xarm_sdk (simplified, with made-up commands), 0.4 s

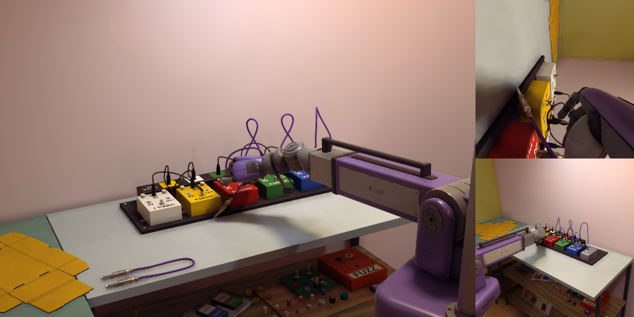R 778 -115 90, 76 -25 -60, 43 89 18, 32, tips 15 13 109, 15 83 110, 7 37 86, -9 31 78, -18 32 70. Base. Camera -370 1192 797, 61 -71 -34, -76 -65 -2
arm.set_servo_cartesian([777.7, -115.4, 89.5, 163.7, 51.4, 141.4])
arm.set_gripper_position(288)
arm.move_thumb(15.4, 13.0, 109.3)
arm.move_index(15.1, 82.6, 109.9)
arm.move_middle(6.7, 36.5, 86.4)
arm.move_ring(-8.6, 31.5, 78.3)
arm.move_little(-18.3, 32.2, 70.2)
base.move(0.0, 0.0, 0.0)

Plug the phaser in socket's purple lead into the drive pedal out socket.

arm.set_servo_cartesian([771.5, -108.6, 71.7, 143.9, 44.3, 117.4])
arm.set_gripper_position(278)
arm.move_thumb(15.3, 14.0, 107.3)
arm.move_index(15.1, 80.6, 106.9)
arm.move_middle(6.7, 36.6, 86.5)
arm.move_ring(-9.2, 31.0, 77.7)
arm.move_little(-17.9, 32.6, 70.2)
base.move(-0.1, 0.0, 0.0)
